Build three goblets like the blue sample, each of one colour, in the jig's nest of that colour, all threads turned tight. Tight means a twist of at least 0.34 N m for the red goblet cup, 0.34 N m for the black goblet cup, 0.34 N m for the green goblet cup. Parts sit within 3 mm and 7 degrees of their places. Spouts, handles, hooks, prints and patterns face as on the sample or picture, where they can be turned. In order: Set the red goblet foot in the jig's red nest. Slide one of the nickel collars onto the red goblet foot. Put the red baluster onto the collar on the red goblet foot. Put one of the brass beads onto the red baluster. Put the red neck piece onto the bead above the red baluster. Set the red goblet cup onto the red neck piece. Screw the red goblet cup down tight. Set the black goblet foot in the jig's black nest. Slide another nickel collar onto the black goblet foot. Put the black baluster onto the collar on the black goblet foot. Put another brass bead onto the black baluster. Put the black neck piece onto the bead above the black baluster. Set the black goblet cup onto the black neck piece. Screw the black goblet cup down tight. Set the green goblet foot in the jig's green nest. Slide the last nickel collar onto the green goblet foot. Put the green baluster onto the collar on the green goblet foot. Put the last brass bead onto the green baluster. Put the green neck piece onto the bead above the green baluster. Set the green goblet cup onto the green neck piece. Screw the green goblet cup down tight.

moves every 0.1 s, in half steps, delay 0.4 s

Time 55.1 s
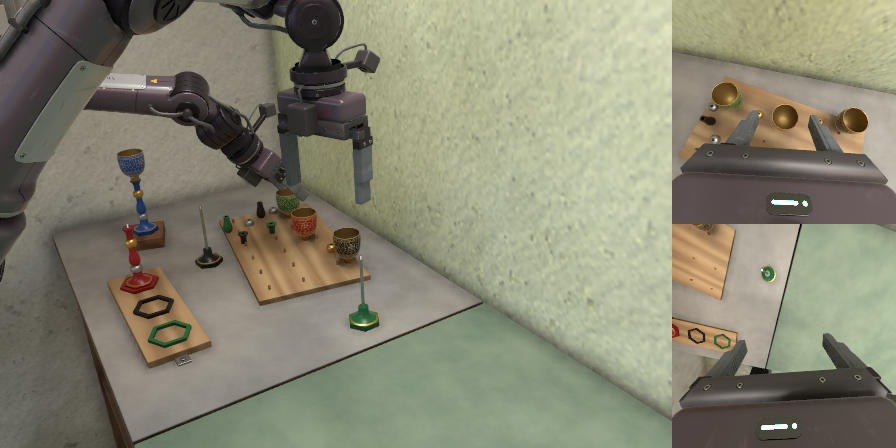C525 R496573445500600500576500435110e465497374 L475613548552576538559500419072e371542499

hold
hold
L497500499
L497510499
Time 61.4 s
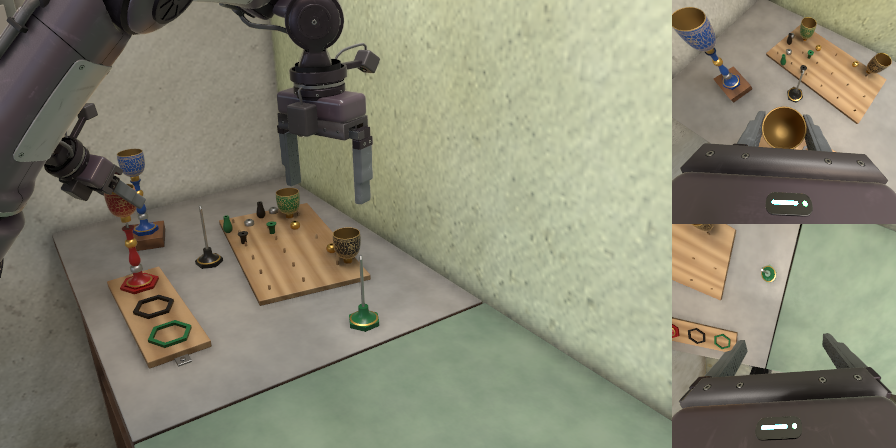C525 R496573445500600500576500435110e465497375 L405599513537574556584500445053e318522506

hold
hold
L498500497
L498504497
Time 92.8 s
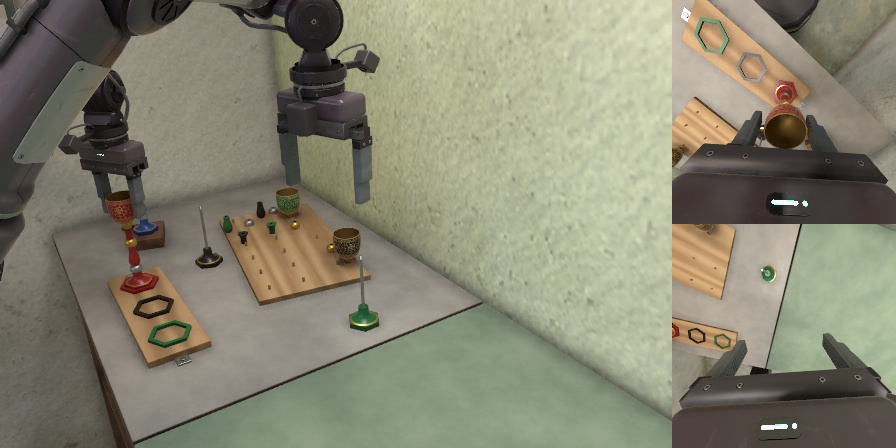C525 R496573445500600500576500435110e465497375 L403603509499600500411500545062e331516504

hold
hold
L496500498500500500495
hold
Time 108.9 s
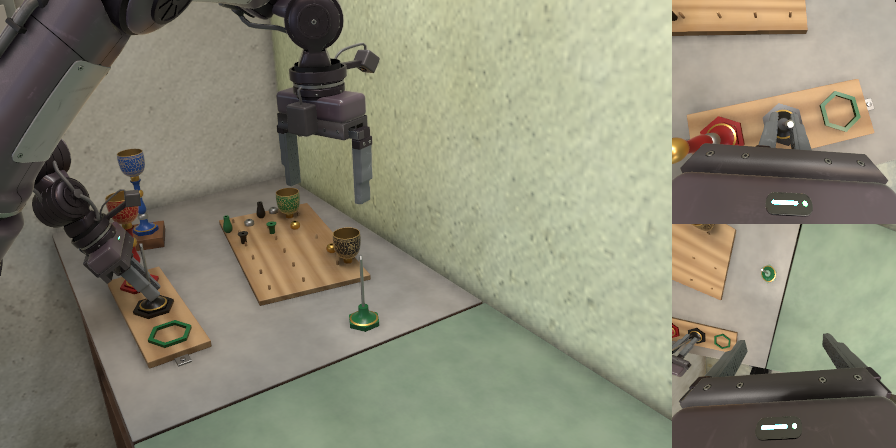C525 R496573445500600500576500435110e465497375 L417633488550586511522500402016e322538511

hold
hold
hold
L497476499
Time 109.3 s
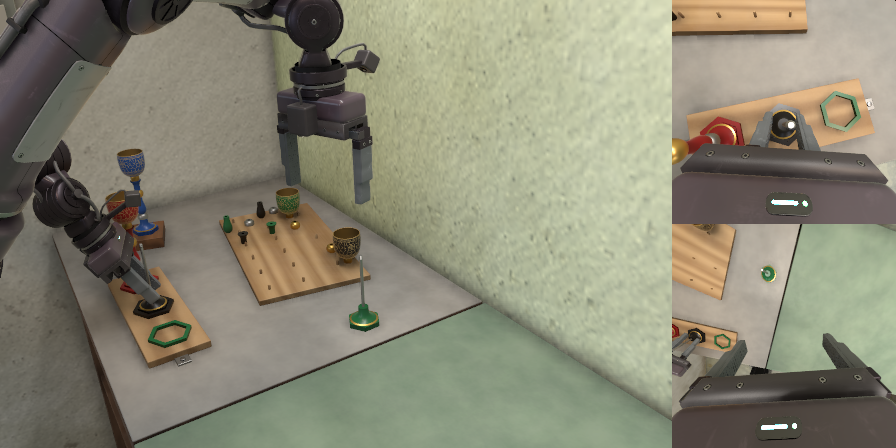C525 R496573445500600500576500435110e465497375 L417633489550586511521500402032e322538511

L498450501
L499424498
L500406496e480454487
L499398498e482452483
L501398502500498500500e482456483
L506406517500496500500e488464484
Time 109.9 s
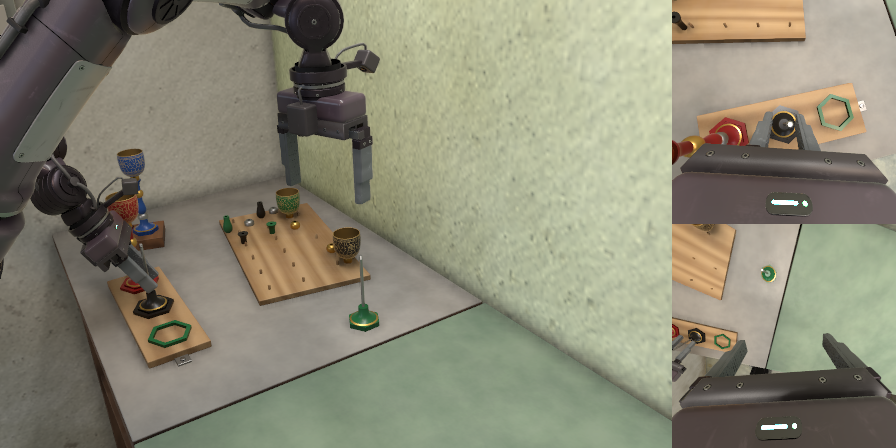C525 R496573445500600500576500435110e465497375 L417628489550586511521500402032e321536511

L516418540500492500500e494472487
L526448567500486500500e513484494
L531480587500480500500e525494503
L533496597500478500500e532498506
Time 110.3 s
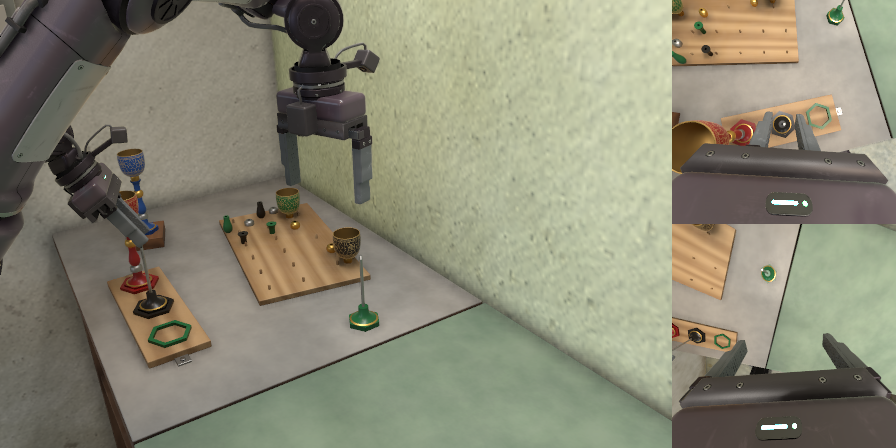C525 R496573445500600500576500435110e465497375 L417604489550586511522500402032e315526507

L534500599502478499500
L533498597502478499500
L532498596502480499500
L535498596502480499500
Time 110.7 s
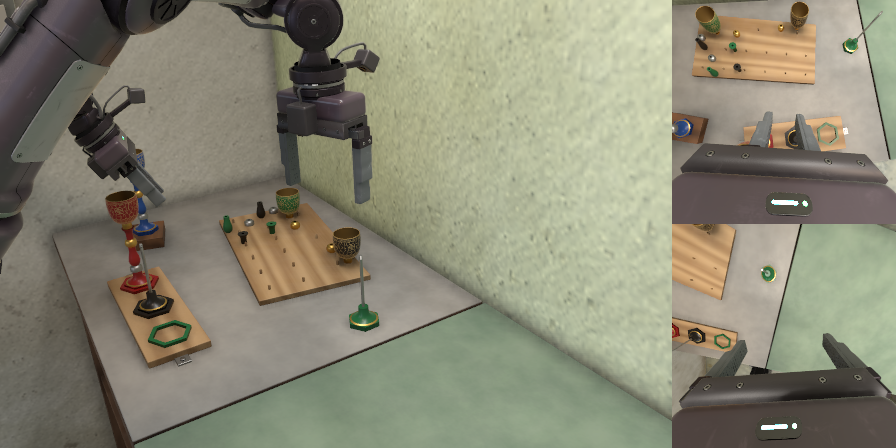C525 R496573445500600500576500435110e465497375 L423595506548586517534500406032e316522505

L535498596500478500500e561500499
L535498596500478500500e564500497
L535500596502478499500
L532508596502478499500
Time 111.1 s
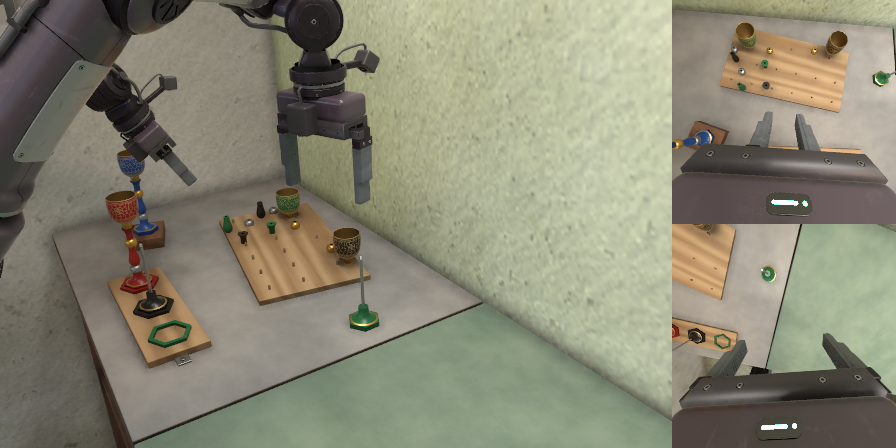C525 R496573445500600500576500435110e465497375 L431595528545586525549500413032e325522507

L530518592502480499500
L527532584502482499500
L525548574503484501500
L519560557503486501500
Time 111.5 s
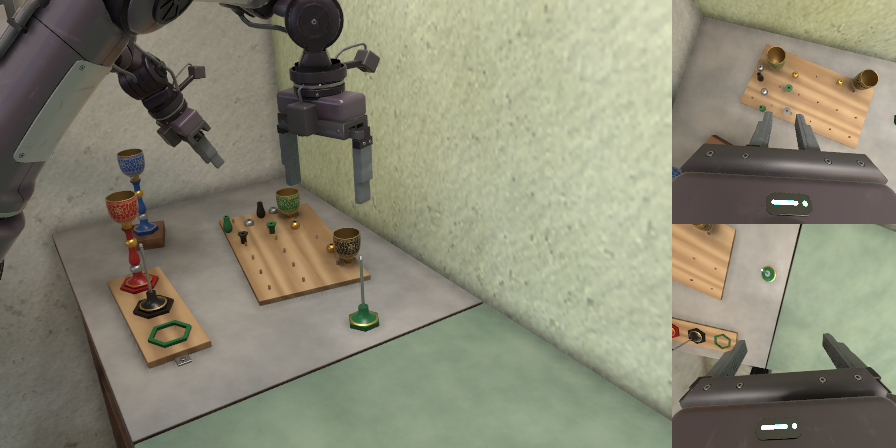C525 R496573445500600500576500435110e465497375 L438595547541586531561499421032e338523507

L513570539502490499500
L508576523
L503578512502496499500
L498568504
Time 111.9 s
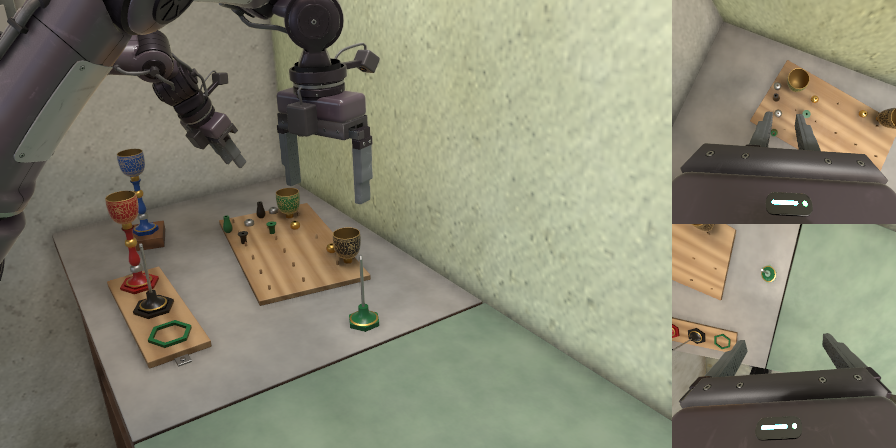C525 R496573445500600500576500435110e465497374 L445604568535586537573500431032e354530505

L497550499
L498526497
hold
L496498498
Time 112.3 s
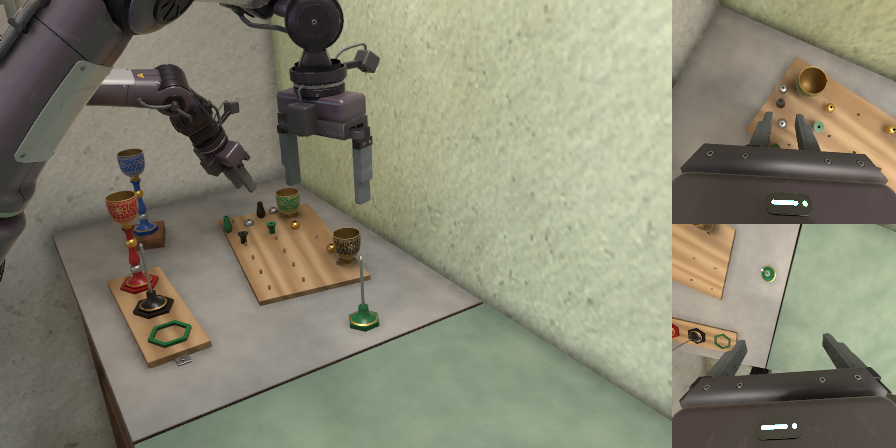C525 R496573445500600500576500435110e465496374 L447621573534586539576500434032e363542504

hold
L496502498
L498518497
L498534497
L496542498
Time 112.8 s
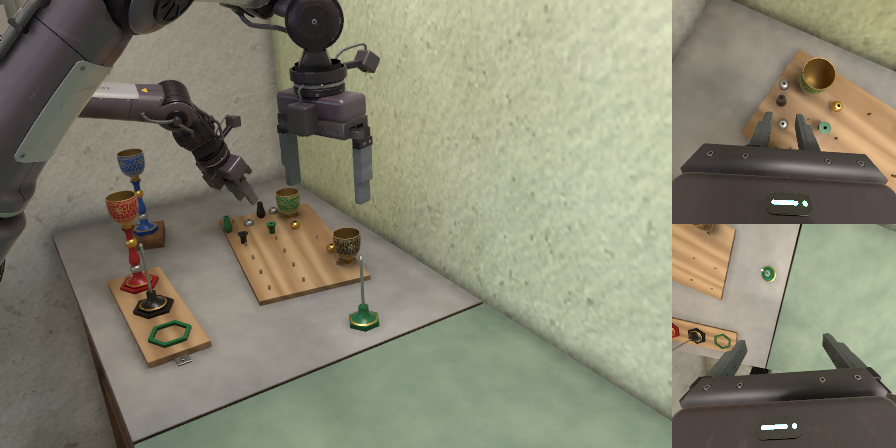C525 R496573445500600500576500435110e465496374 L447626574534586539576500435032e364546504

L497540499
L498534497
L497524495
L496510498
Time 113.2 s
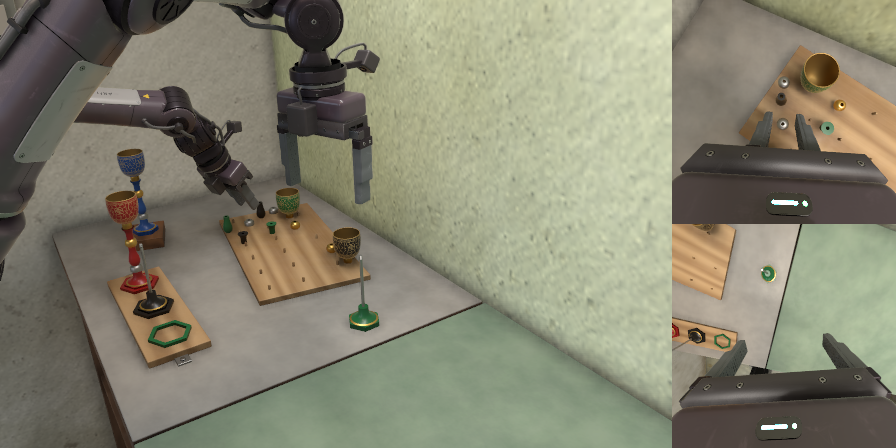C525 R496573445500600500576500435110e465497374 L447630573534586539576500434032e365548504

hold
hold
L495498496
hold
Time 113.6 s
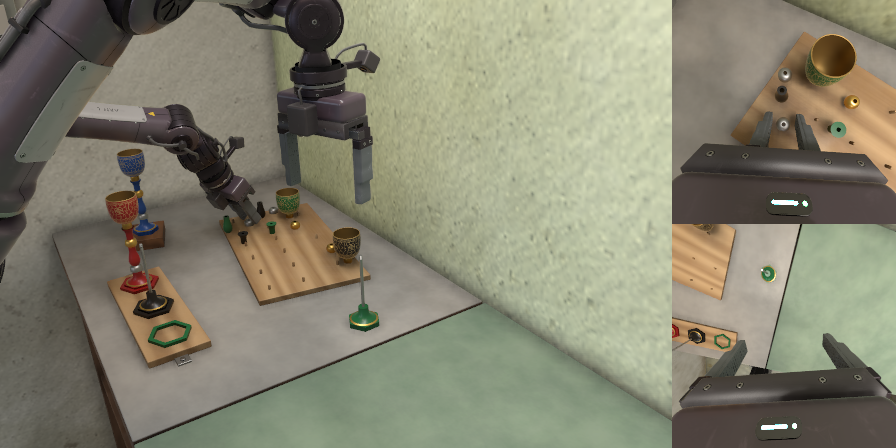C525 R496573445500600500576500435110e465497374 L448638574534586539576500434032e366554502

hold
hold
hold
hold
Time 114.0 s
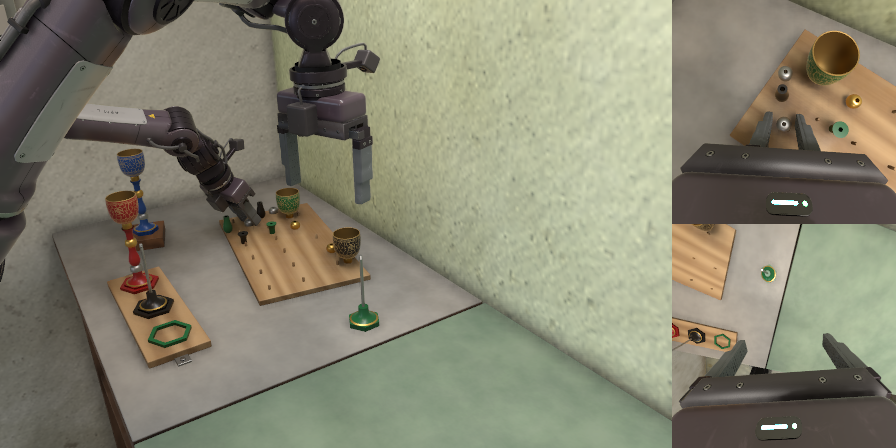C525 R496573445500600500576500435110e465497374 L447639574534586539576500434032e367554502

L495496496
hold
hold
hold
L496498498500500500483
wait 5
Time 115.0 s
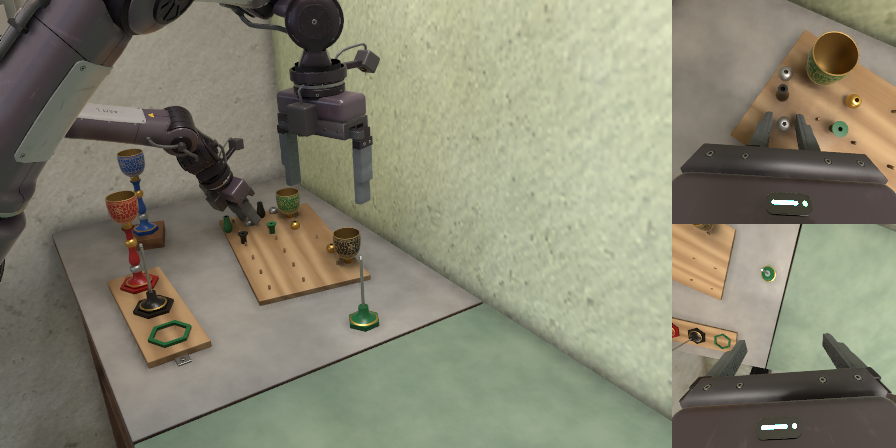C525 R496573445500600500576500435110e465497374 L447638574534586539576500435032e366554503

hold
hold
hold
hold
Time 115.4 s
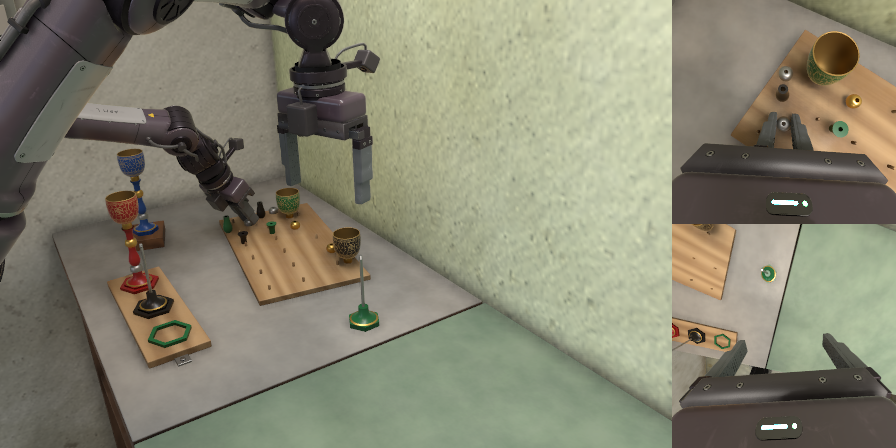C525 R496573445500600500576500435110e465497374 L447638574534586539576500435020e366554503

L495474496
L495446496
L497420495
L494404490
L488398477498502501500e478434502
L483402461
L476418439500504500500
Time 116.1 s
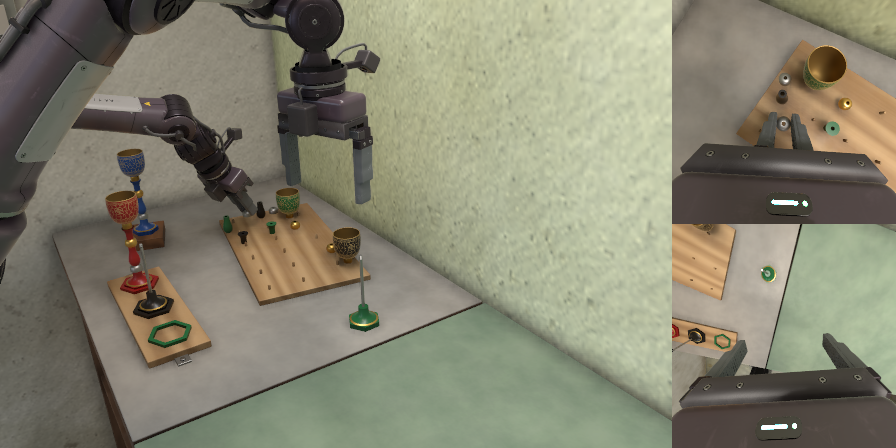C525 R496573445500600500576500435110e465497374 L447631573534586539576500434020e364550504

L470438422500504500500
L465460411500506500500
L464480402498506501500
L462494399498506501500
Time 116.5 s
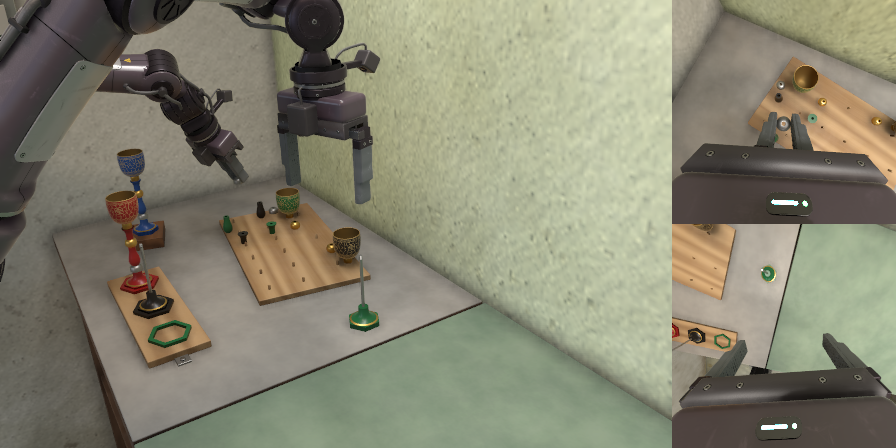C525 R496573445500600500576500435110e465496374 L445611569534586539575500434020e357535505

L464498398500506500500e458486501
L464500398500506500500e464486499
L461502397498506501500e473490498
L461502397498506501500
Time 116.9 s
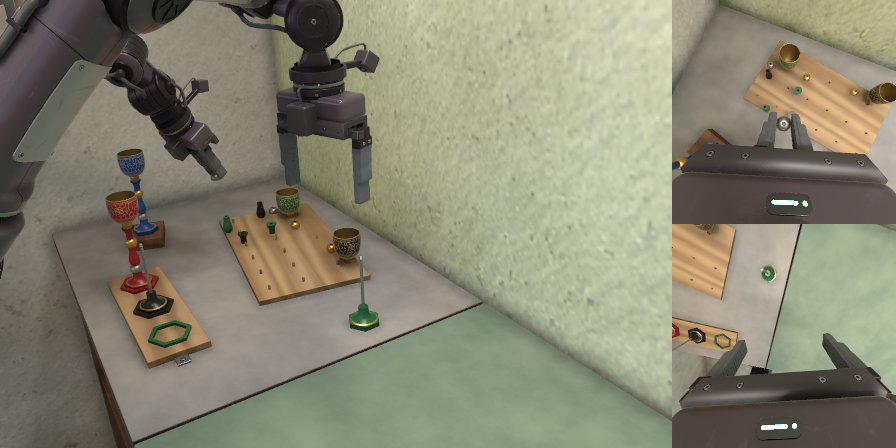C525 R496573445500600500576500435110e465496374 L437601547536585537572500430020e342526507

L462502399498506501500
L464502398498506501500
L464500398498506501500e497488495
L463500400500506500500e503484493
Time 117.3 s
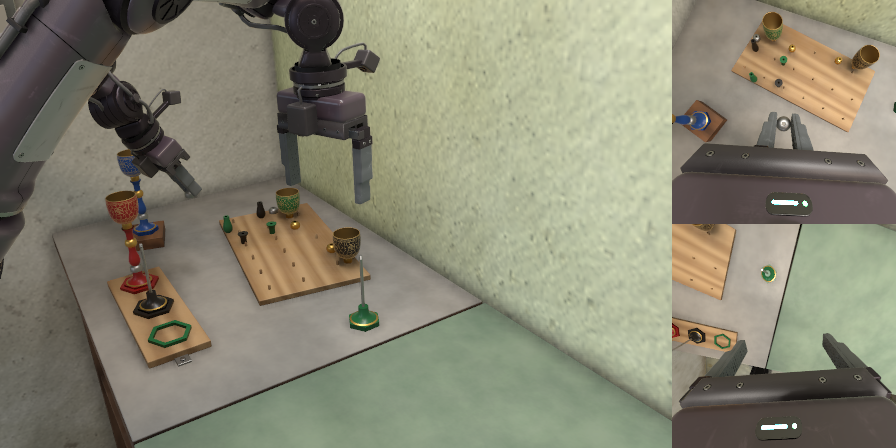C525 R496573445500600500576500435110e465496375 L429601525538585536568500427020e332523507

L465502404500506500500e510486494
L474512429e518494498
L484520456498502501500e519502500
L492516479
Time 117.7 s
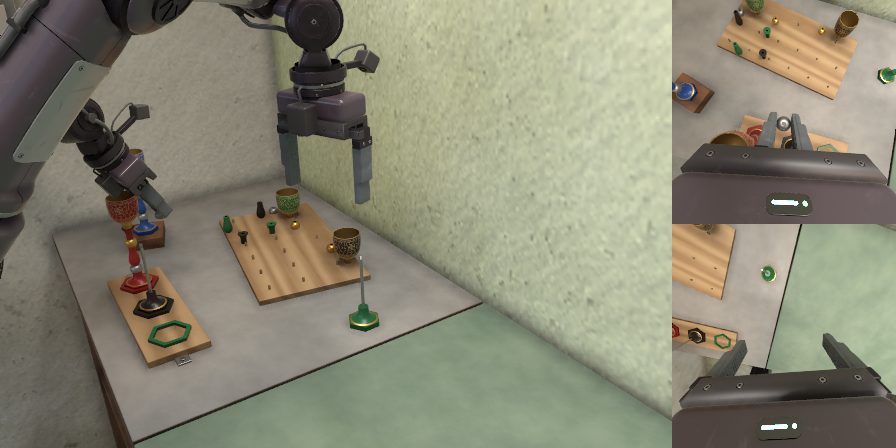C525 R496573445500600500576500435110e465497375 L422601505539586534565500424020e328521506

hold
hold
hold
hold
